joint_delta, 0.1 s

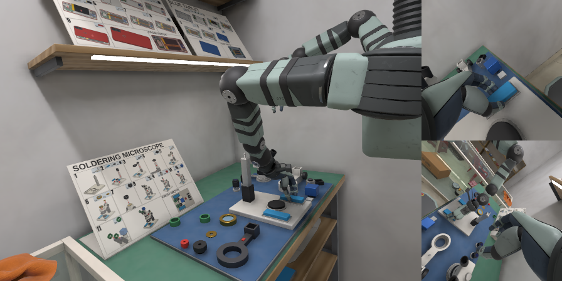R joints 156 35 10 97 -2 -60 -89, 471 -236 345, 0 0 -100, 9 100 0, 27, tips 13 12 104, 13 66 105, 5 36 62, -8 34 55. L joints 101 -1 37 92 -4 -17 -74, 369 -88 48, -25 0 -97, 0 100 0, 23, tips 13 -21 104, 20 -57 105, 5 -56 105, -9 -37 47. Torso joints 779. Base. Camera 41 677 420, 65 -74 -18, -76 -65 -11

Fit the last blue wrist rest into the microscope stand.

R500500500500500500500501t500500500m500500500r500500500 L499499500499500500500485t501487497i499506499m500506498r500500500 B500500500
